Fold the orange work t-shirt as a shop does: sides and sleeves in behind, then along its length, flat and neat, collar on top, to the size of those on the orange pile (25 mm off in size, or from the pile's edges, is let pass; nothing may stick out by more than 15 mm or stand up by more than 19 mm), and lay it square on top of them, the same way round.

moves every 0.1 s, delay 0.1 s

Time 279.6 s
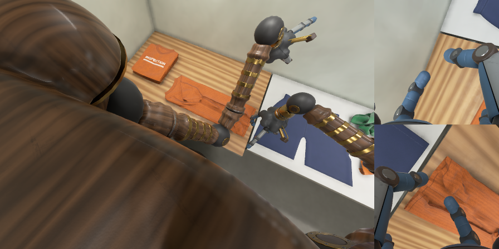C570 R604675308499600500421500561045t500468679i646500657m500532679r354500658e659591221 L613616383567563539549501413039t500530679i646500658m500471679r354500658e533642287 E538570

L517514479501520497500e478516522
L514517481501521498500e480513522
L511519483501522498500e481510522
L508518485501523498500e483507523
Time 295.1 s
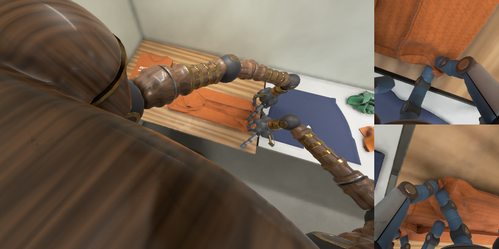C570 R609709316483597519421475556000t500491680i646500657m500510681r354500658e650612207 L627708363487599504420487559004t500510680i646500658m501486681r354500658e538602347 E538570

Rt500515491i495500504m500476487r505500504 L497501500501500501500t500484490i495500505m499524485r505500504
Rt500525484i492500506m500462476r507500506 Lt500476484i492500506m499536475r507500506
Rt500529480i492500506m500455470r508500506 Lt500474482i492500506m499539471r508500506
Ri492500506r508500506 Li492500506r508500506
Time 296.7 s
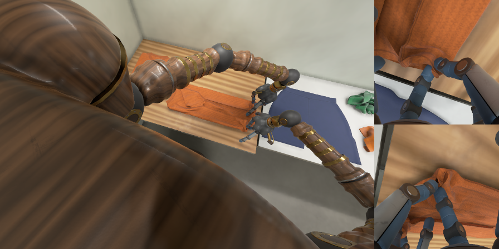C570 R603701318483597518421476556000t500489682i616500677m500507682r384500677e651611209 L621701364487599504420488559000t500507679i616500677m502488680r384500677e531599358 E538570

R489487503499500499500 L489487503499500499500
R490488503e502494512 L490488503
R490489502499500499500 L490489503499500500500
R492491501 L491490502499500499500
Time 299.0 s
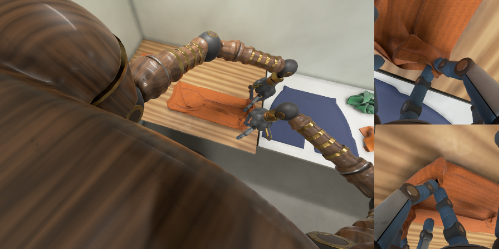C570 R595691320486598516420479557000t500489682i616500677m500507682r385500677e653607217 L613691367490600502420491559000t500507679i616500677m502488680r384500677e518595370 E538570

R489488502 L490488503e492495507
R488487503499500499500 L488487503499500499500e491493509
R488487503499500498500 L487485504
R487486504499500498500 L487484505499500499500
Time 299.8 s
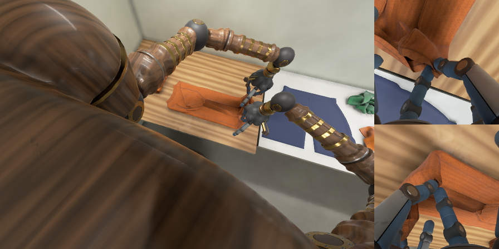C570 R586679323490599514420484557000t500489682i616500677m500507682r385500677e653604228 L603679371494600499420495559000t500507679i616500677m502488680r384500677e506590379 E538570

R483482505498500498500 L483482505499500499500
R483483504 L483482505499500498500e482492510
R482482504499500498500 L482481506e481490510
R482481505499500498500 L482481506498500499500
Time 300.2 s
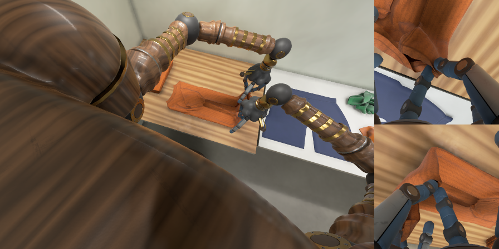C570 R579671325493599511419488558000t500489682i616500677m500507682r385500677e652601237 L596671373496600498420498559000t500507679i616500677m502488680r384500677e497587384 E538570

R482481505499500498500e495489526 L482481506498500499500
R482483505498500498500e494489526 L482482505498500499500
R482483505498500498500e492491526 L482483505499500498500
R481483505499500498500e492492525 L482483506499500498500
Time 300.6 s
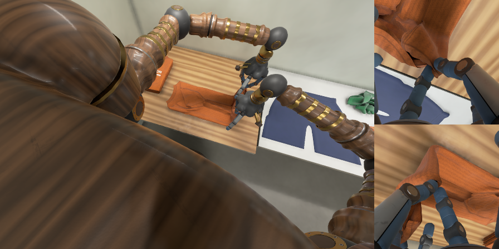C570 R571664328496600509419492558000t500489682i616500677m500507682r385500677e650597248 L589663376498600495420501559000t500507679i616500677m502488680r384500677e487584388 E538570

R481483505499500498500 L481483506
R482483505499500498500 L482483505498500499500
R483484504498500498500 L483484505
R483485504 L482485505499500499500
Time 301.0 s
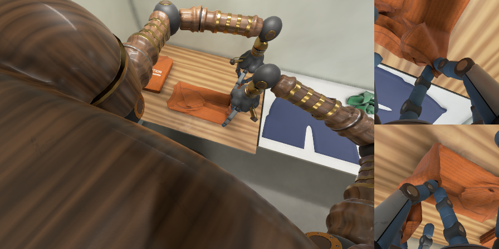C570 R564656330499600508419495558000t500489682i616500677m500507682r385500677e646593259 L581656379501600494420505559000t500507679i616500677m502488680r384500677e477582391 E538570

R483486504499500498500 L483485505499501498500
R484487504499500498500 L484486505e483495503
R484488504499500498500 L484488504499500499500e486496502
R485489504499500498500 L485489503498500499500e483496502
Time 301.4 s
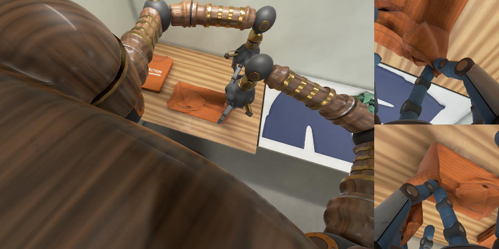C570 R557650332502600505419498559000t500489682i616500677m500507682r385500677e642590269 L574650381503600493420507560000t500507679i616500677m502488680r384500677e468580392 E538570

R486490504 L485490504498500499500e486499501
R486491503499500499500 L486491504499500499500e486499501
R487492502 L488492503499500499500
R488494502499500498500 L488493503499500499500
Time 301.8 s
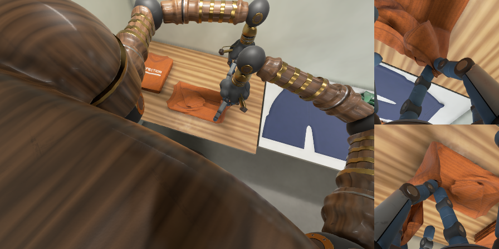C570 R551646334504600504419501559000t500489682i616500677m500507682r385500677e637587277 L568646383506599490420510560000t500507679i616500677m502488680r384500677e460578393 E538570

R489494502e489492514 L489494502
R489495502499500499500e492488512 L489495502500500499500
R491496502e494487510 L490496502
R492498501500500499500e494486510 L492497502499500499500
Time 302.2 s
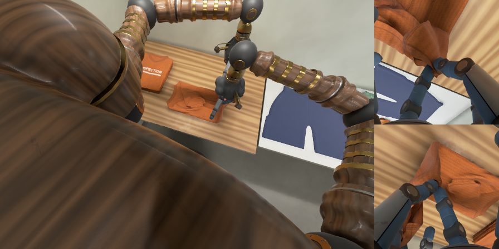C570 R546645336507600502419504559000t500489682i616500677m500507682r385500677e632583284 L563644385507599490421512560000t500507679i616500677m502488680r384500677e454578393 E538570

R493498501e495485509 L493497501
R494498500e494491507 L494498500
R495498500499500500500 L495498500
R497499499 L497499499
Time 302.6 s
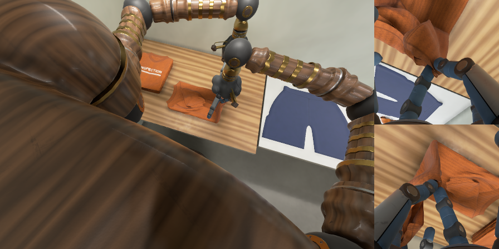C570 R543644337508600502419505559000t500489682i616500677m500507682r385500677e630578288 L560644386508599489421513559000t500507679i616500677m502488680r384500677e450579393 E538570

hold
hold
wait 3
R501499498 L501499498
R501499497
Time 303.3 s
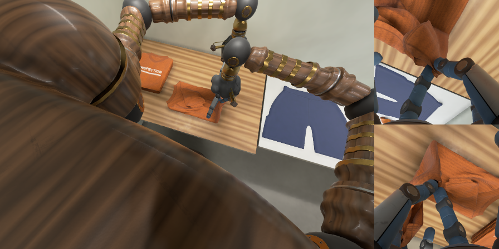C570 R542644337508600501419506559000t500489682i616500677m500507682r385500677e629578288 L559644386508599489421513559000t500507679i616500677m502488680r384500677e450579393 E538570

hold
hold
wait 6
R498499499 L499499499500500499500
R496499499500500499500 L498499500
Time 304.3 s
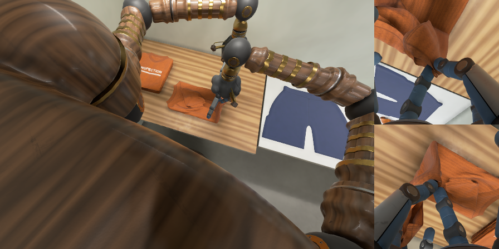C570 R542644337508600501419506559000t500489682i616500677m500507682r385500677e629578288 L560644386508599489421513559000t500507679i616500677m502488680r384500677e450579393 E538570

R495499498 L496499502
R494500498 L495499503
R493500498500501499500 L494499503499500499500
R492500498 L493500503
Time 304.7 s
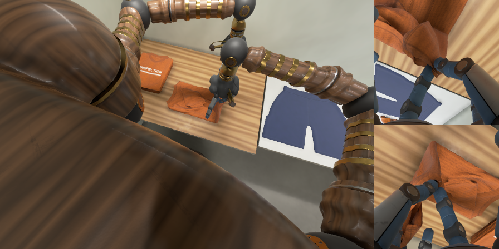C570 R540644337508600501419506559000t500489682i616500677m500507682r385500677e627578290 L558644387509599488421514559000t500507679i616500677m502488680r384500677e448579392 E538570

R491501498499500499500 L492501504
R490501498 L493501505500500499500
R490502498499500499500 L493502505
R490502498 L492502505499500499500
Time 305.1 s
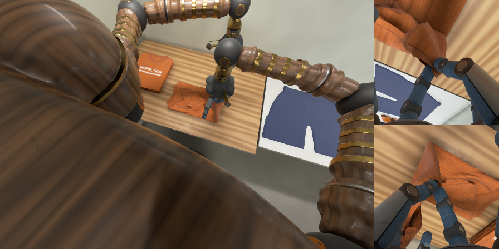C570 R537644336510600500420508559000t500489682i616500677m500507682r385500677e624578293 L555644390510599487421516559000t500507679i616500677m502488680r384500677e444581392 E538570

R490503498500500499500 L492502505
R491503498500500499500 L492502505
R491503498499500499500 L493503504500500499500
R492503498 L493503504e494501499
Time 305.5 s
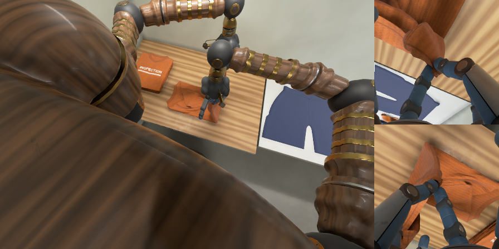C570 R532646336512599499420510559000t500489682i616500677m500507682r385500677e620579296 L552646393511598486421517559000t500507679i616500677m502488680r384500677e440582391 E538570

R492503498500500499500 L494503503
R493502498e493498505 L495502503500500500500
R495502498 L496501502
R496502498500500500500 L497501501500500499500
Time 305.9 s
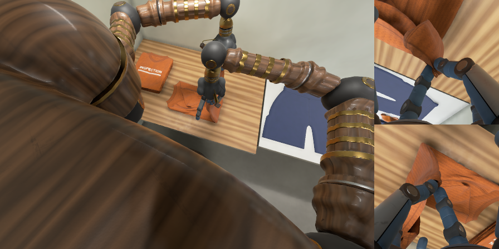C571 R529647336513599498420512559000t500489682i616500677m500507682r385500677e616579299 L549648395512598486421518559000t500507679i616500677m502488680r384500677e437583390 E538570

hold
L499499499500500500500
R500499499500500500500
hold
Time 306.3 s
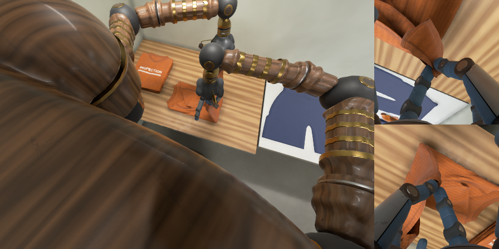C570 R528648336513599498420512559000t500489682i616500677m500507682r385500677e615579299 L548648396513598485422519559000t500507679i616500677m502488680r384500677e436583390 E538570

hold
hold
hold
R501499498
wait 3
R498500499 L498500499
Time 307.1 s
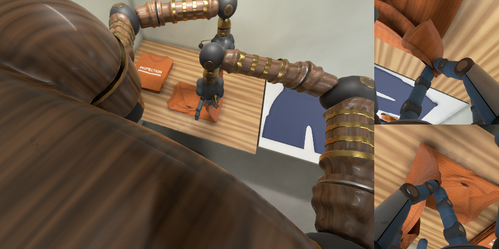C570 R528648336513599498420512559000t500489682i616500677m500507682r385500677e615579299 L548648396513598486421519559000t500507679i616500677m502488680r384500677e436583390 E538570

R495502500500500499500 L496501500
R494503500499500499500 L494502500499500499500
R493503501 L493503501
R492504501500500499500 L493504501
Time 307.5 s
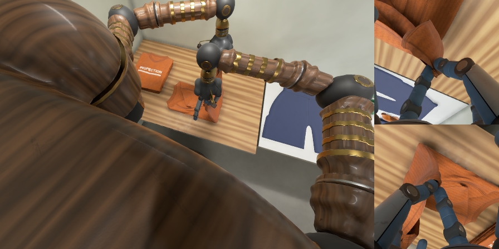C570 R526650337514599497420513559000t500489682i616500677m500506682r385500677e613580301 L546649396514598485422520559000t500507679i616500677m502488680r384500677e434584389 E538570

R492505501500500499500 L493505501500500499500
R492506501500500499500 L491505502
R490507501499500499500 L489506503499500499500
R489508502499500499500 L489507502
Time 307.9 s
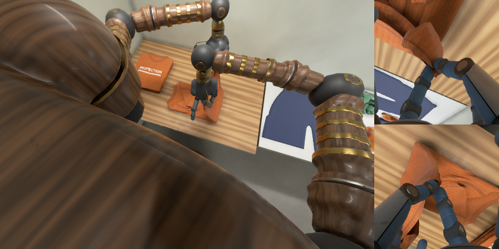C570 R522652338516599496420515559000t500489682i616500677m500506682r385500677e609581303 L542652398515598484422521559000t500507679i616500677m502488680r384500677e430587388 E538570

R488508503500500499500 L488508502499500499500
R488509502500500499500 L488509503
R488510502499500498500 L487510503500500499500
R487510503499500498500e482501509 L486510503500500499500e488506494
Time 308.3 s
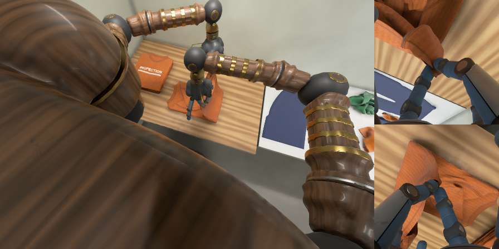C570 R517656339517598494421517559000t500489682i616500677m500506682r385500677e603583306 L537656399516597483422523558000t500507679i616500677m502488680r384500677e426590385 E538570

R486510503 L486510504499500498500e488506494
R486511503500500499500 L486511504
R485513503499500498500 L486512503499500499500
R485513503 L485513504499500499500
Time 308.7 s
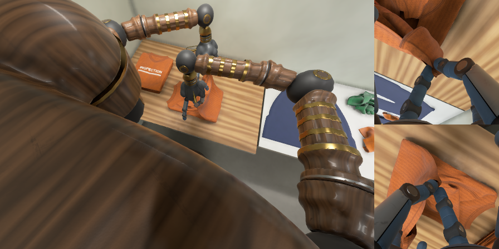C570 R511662342520598493421520558000t500489682i616500677m500506682r385500677e595584309 L531662402518596481423526558000t500507679i616500677m502488680r384500677e420593383 E538570

R485513503499500499500 L485513504499500499500
R486514503499500498500 L485513504499500498500
R486514503 L485513504
R485514504500500499500 L485514504500500499500
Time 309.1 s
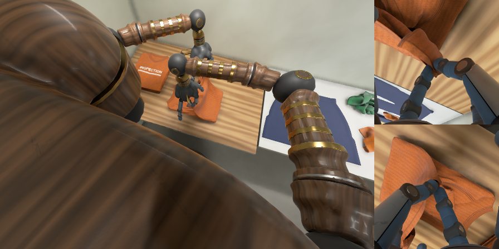C571 R504668344523597490422524558000t500489682i616500677m500506682r385500677e586587312 L524668404521596479424529558000t500507679i616500677m502488680r384500677e414597379 E538570

R485514504499500499500 L486514503499500499500
R486514503499500498500e477504504 L486513503499500499500e492506494
R486513503e478503504 L485513504500500499500e492505494
R486513503500500499500e479505503 L486513504500500499500e493507493
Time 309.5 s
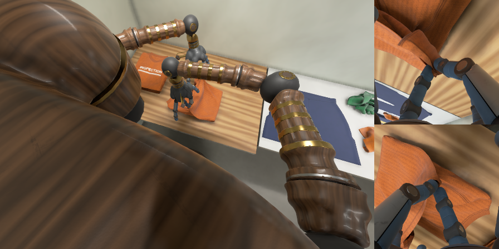C571 R498675346525596489423527558000t500489682i616500677m500506682r385500677e576590314 L518674406522595478424531557000t500507679i616500677m502488680r384500677e410600375 E538570

R487513502500500499500 L487513503499500499500e494508493
R488512502500500499500 L488512502499500499500e495508493
R489512503500500499500 L488512503500500499500e496507494
R489512503499500499500 L489511503500500499500e496506495
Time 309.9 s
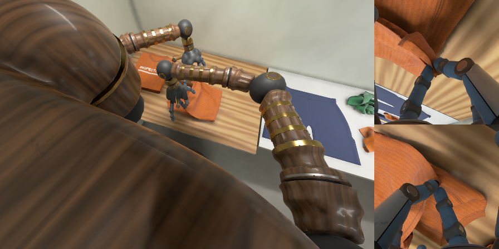C571 R493681348527595488424529557000t500489682i616500677m500506682r385500677e568592315 L513680408524594477425533557000t500507679i616500677m502488680r384500677e406604372 E538570

R489511502499500499500 L490511502499500499500e497506495
R491510501 L490510502
R492509501501500499500 L491508502500500499500
R493508501500500499500 L493507501
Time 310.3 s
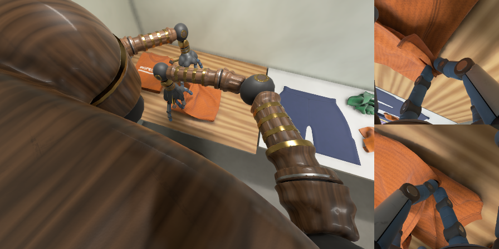C571 R488686349529595486424531557000t500489682i616500677m500506682r385500677e561594315 L508686410526594476425535557000t500507679i616500677m502488680r384500677e404606369 E538570

R493506501 L493507501
R494505500 L494506501500500500500
R496505500500500499500 L495504500
R498503500
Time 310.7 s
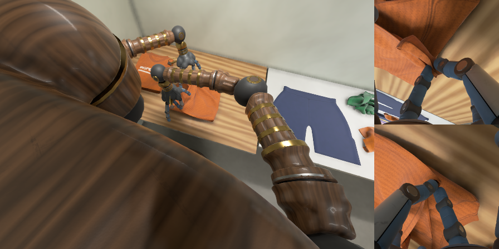C571 R485689350530594485425532557000t500489682i616500677m500506682r385500677e555596314 L505689411527593476426536557000t500507679i616500677m502488680r384500677e403608367 E538570

L499500499500500500500
hold
hold
hold
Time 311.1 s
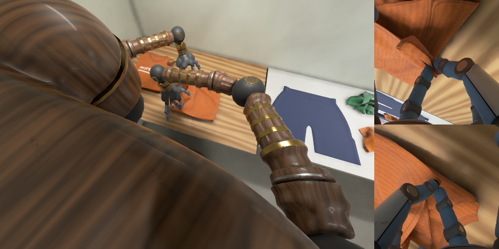C571 R485690350530594485425533557000t500489682i616500677m500506682r385500677e554596314 L505690411527593475426536556000t500507679i616500677m502488680r384500677e403608367 E538570

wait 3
R499500499 L499499499
R497501499 L497500500
R495502500 L495502500
R494503501501500501500 L494503500
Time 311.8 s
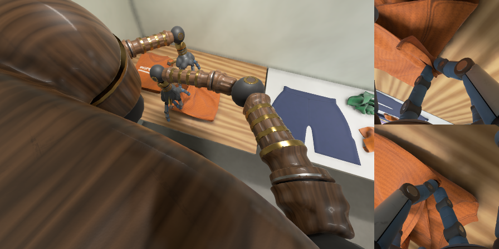C571 R484690351530594485425533557000t500489682i616500677m500506682r385500677e553597314 L504690411526593475426536556000t500507679i616500677m502488680r384500677e403608367 E538570

R493503501 L493503501
R492504501 L492503501
R491504501 L491504501
R490505501 L491505501501500501500
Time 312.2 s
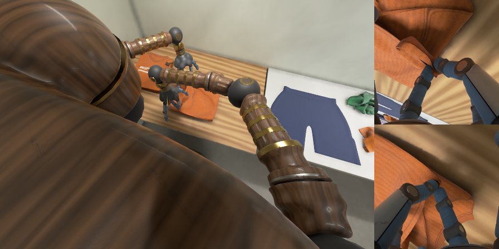C571 R481692352529594486425532557000t500489682i616500677m500506682r385500677e549598314 L501692412527593475426536556000t500507679i616500677m502488680r384500677e401609365 E538570

R491505502501500501500 L490505501
R490506502 L490505501
R490506502501500501500 L490506502501500501500e499499500
R490506502 L490506502e499498501
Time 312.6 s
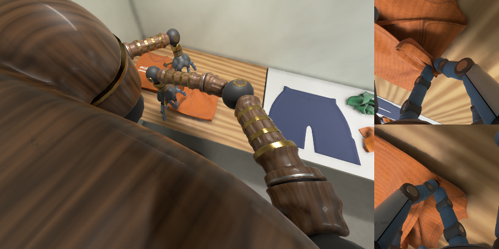C571 R477695353529595486424531557000t500489682i616500677m500506682r385500677e544599313 L497694413526594476425535557000t500507679i616500677m502488680r384500677e400610364 E538570

R490506502 L490506502
R490507502501500501500 L491507501500500501500
R491507501e484500497 L491507501
R492506501501499501500 L492506501501500501500
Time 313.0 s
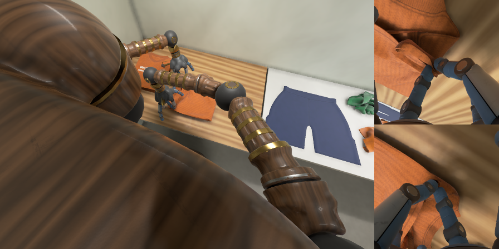C571 R472698355528595487424530558000t500489682i616500677m500506682r385500677e538600312 L492698415525594476425534557000t500507679i616500677m502488680r384500677e399609363 E538570

R492505501 L492506501
R493506501 L493506501501499501500
R494505501 L494505501
R495504501501500501500 L495504500
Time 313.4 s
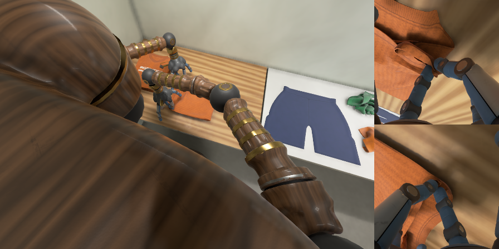C570 R469701356527595487423530557000t500489682i616500677m500506682r385500677e533601311 L489701416524594477424533557000t500507679i616500677m502488680r384500677e398610362 E538570

R496503500 L496503500
R496502499 L497502499
hold
hold
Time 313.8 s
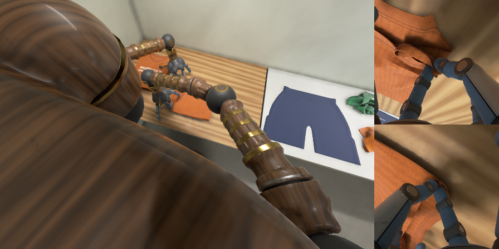C571 R467703357527596488423529557000t500489682i616500677m500506682r385500677e530601310 L487703416524595478424532557000t500507679i616500677m502488680r384500677e398611361 E538570

L500499499
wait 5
R500499499
R499499500 L499499499
R498500500 L498499499
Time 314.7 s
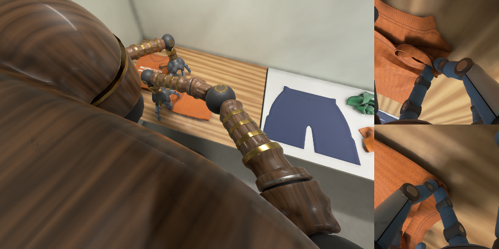C570 R466703357527596488423529557000t500489682i616500677m500506682r385500677e530601310 L487704416524595478424532557000t500507679i616500677m502488680r384500677e398611361 E538570

R498500500 L497500499
R498500501 L497500499
R497499501 L497500499
R497499500 L498500499
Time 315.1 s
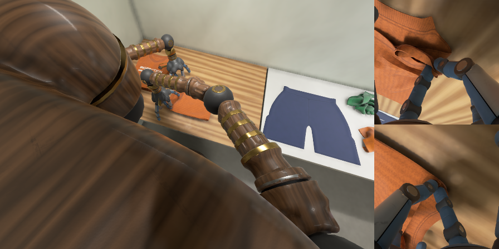C570 R466704358527596488423529557000t500489682i616500677m500506682r385500677e527601309 L486704417524595478424532556000t500507679i616500677m502488680r384500677e397611361 E538570

L498499499
L499499499
R500499499
hold
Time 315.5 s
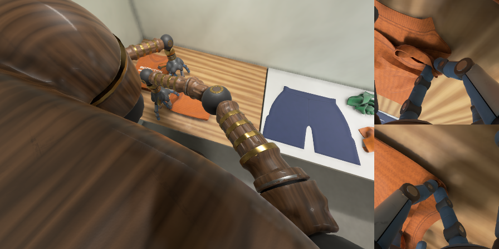C570 R465704358527596488423529557000t500489682i616500677m500506682r385500677e526601309 L485704417524595478424532556000t500507679i616500677m502488680r384500677e397611360 E538570

hold
L500498499
Rt500526482i505500498m500465476r495500497 Lt500481487i504500498m498532477r496500498
R500498499t500508491i516500491m500488490r483500491 L500498499t500497494i516500491m498513489r484500491
R499498499t500491498i522500486m500512498r476500485 L499498499t500512499i517500491m497494497r480500488
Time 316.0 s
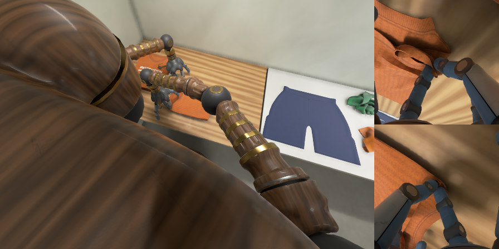C570 R465704359527596488423529557000t500488682i619500676m500506682r382500676e526601309 L485704417524595478424532557000t500507679i618500676m503488680r382500676e397611361 E538570

R499498498t500485500i523500484m500519499r479500486 L499497499t500516501i521500486m497488499r477500484
R499498498t500487500i516500488m500522500r485500488 Lt500515502i517500487m497486502
Rt500495499i509500493m500511499 Lt500507501m499491502r490500492
R500497499t500501499m500502499 L500498498t500501500m500497501
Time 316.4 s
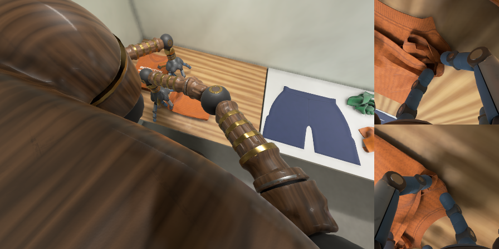C570 R464703359527596488423529557029t500475679i644500659m500524680r357500660e525601309 L485704417524595478424532557027t500524679i642500660m500478678r357500660e397611360 E538570

Lt500498500m501500500
R500498498 L499498499
Rm500499500 Lm500501500
L500498499
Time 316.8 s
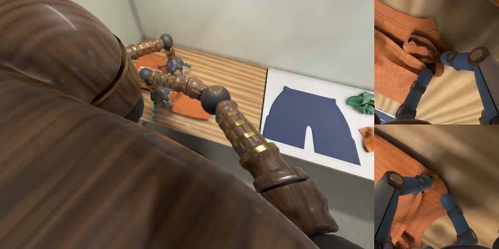C571 R464703359527596488423529557027t500477679i646500657m500523679r354500657e525601309 L484703417524595478424532557027t500523679i645500658m500476679r354500658e397611360 E538570

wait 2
R499495499 L500495499501500501500
R499492499501500501500 L499492499
R499489498502500502500 L498489499502500502500
R499487499502500502500 L498487498502500502500
